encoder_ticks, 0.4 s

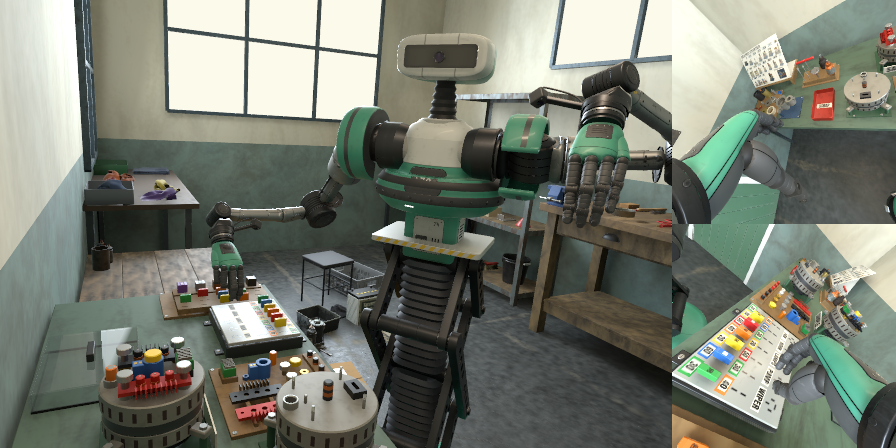R joints -26 32 36 104 82 -85 -77, 286 -422 88, 6 7 -100, 57 82 9, 15, tips 15 32 125, 23 62 126, 6 62 125, -10 41 65, -22 39 59. L joints 71 96 -41 130 88 -79 37, 379 330 439, 0 0 -100, -100 0 0, 96, tips 15 12 123, 21 -106 124, 4 -106 125, -13 -107 122, -28 -104 102. Torso joints 349. Base. Camera 1162 345 554, -86 -46 -22, -49 87 6
1756,2409,2462,3226,2976,1086,1167,15,15,32,125,23,62,126,6,62,125,-10,41,65,-22,39,59,2855,3143,1576,3529,3049,1146,2465,96,15,12,123,21,-106,124,4,-106,125,-13,-107,122,-28,-104,102,349,0,0,2048

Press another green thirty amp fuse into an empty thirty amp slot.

1833,2514,2490,2995,3026,1033,1045,15,15,32,124,23,62,126,6,62,125,-10,41,65,-21,40,59,2855,3143,1576,3529,3048,1145,2465,96,15,12,123,21,-106,124,4,-106,125,-13,-107,122,-28,-104,102,349,0,0,2048
